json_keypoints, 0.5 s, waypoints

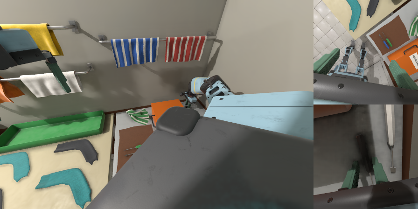R 295 -805 807, 7 -6 -100, 78 -61 9, 29. L 427 -61 1279, 0 0 -100, 0 -100 0, 110. Base. Head -54 40. Camera 106 -69 1416, 45 -62 -64, -81 -58 0
{"right": {"points": [285.8, -797.7, 926.5, 275.4, -790.0, 804.7, 313.6, -819.9, 809.3]}, "left": {"points": [427.1, -60.8, 1399.0, 427.4, -125.9, 1279.0, 427.2, 4.1, 1278.9]}, "base": [0.0, 0.0, 0.000], "head": [-0.948, 0.700]}

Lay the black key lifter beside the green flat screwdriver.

{"right": {"points": [286.5, -797.5, 921.5, 276.2, -790.0, 799.7, 314.4, -819.9, 804.4]}, "left": {"points": [427.2, -60.6, 1398.9, 427.4, -125.8, 1279.0, 427.2, 4.2, 1278.8]}, "base": [-0.1, 0.0, 0.000]}
